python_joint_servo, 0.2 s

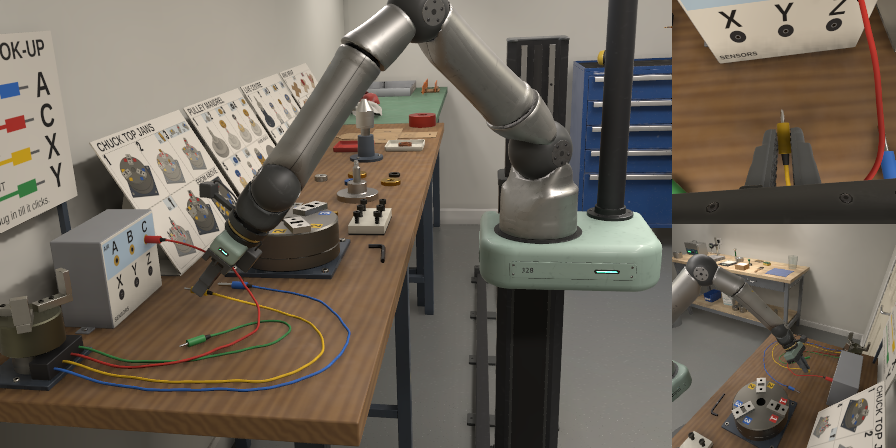R joints 49 41 -4 99 -71 24 103, 368 -564 48, -2 -64 -77, -100 3 0, 12. Torso joints 507. Camera 1409 -103 484, -93 -20 -29, -20 98 -5
arm.servo_j([0.851, 0.710, -0.069, 1.734, -1.235, 0.411, 1.805])
arm.gripper.move(0.012)
torso.move(0.507)

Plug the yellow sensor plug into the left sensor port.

arm.servo_j([0.932, 0.785, 0.025, 1.550, -1.110, 0.471, 1.589])
arm.gripper.move(0.000)
